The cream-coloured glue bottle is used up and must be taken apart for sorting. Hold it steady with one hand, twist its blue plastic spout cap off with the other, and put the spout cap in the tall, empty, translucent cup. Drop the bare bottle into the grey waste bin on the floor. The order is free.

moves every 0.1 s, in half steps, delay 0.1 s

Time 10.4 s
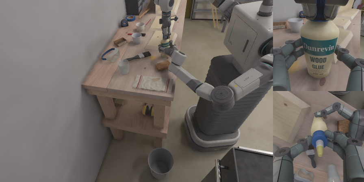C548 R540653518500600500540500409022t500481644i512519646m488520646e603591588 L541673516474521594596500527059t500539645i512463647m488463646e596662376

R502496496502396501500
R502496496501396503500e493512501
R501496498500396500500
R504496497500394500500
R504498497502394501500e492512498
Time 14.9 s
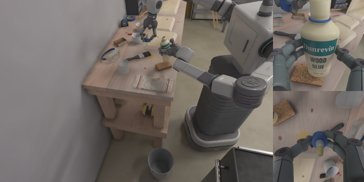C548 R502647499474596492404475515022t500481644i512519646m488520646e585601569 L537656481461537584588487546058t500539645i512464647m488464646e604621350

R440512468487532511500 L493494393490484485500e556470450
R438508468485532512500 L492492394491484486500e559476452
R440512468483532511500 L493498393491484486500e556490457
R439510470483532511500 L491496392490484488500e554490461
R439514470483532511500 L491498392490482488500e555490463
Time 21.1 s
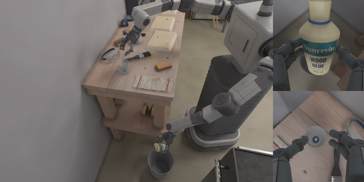C548 R467653481441579484455485588044t500470645i512530646m488530647e577609548 L520802373444578472454499589066t500543645i512460647m488461647e606679378

Lt500505500i500493500
Lt500501500i500498500
L507488499t500503500i500496500m500495500
L511472497t500504500m500495500
L517454493
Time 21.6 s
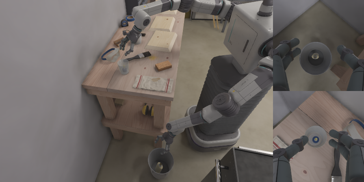C548 R467653481442579484454485588044t500470645i512530646m488530647e577609548 L520801373444578472454499589082t500550645i512451647m488452647e606677374

L525440491
L525440491
L519452494m500499500
L513470498
L505486498
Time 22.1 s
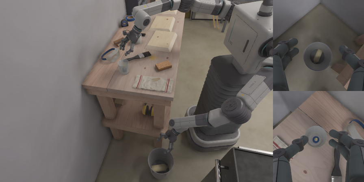C548 R468653481441579484454485588044t500470645i512530646m488530647e577609548 L525788371444578472454499589087t500553645i512449647m488449647e609667359

hold
hold
hold
hold
hold
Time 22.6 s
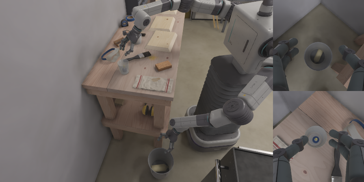C548 R467653481442579484454485588044t500470645i512530646m488530647e577609548 L525788371444578472454499589088t500553645i512449647m488448647e609667359

L500496500
hold
hold
hold
hold
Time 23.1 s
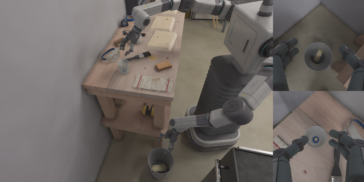C548 R467653481441579484454485588044t500470645i512530646m488530647e577609548 L525788371444578472454499589088t500553645i512449647m488448647e609667359

hold
hold
hold
hold
hold
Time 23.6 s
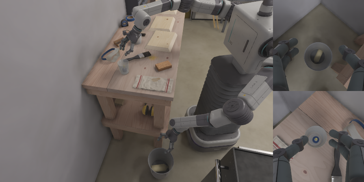C548 R467653481441579484454485588044t500470645i512530646m488530647e577609548 L525788371444578472454499589088t500553645i512449647m488448647e609667359

hold
hold
hold
hold
hold
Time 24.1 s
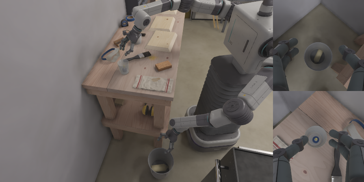C548 R467653481441579484454485588044t500470645i512530646m488530647e577609548 L525788371444578472454499589088t500553645i512449647m488448647e609667359

done
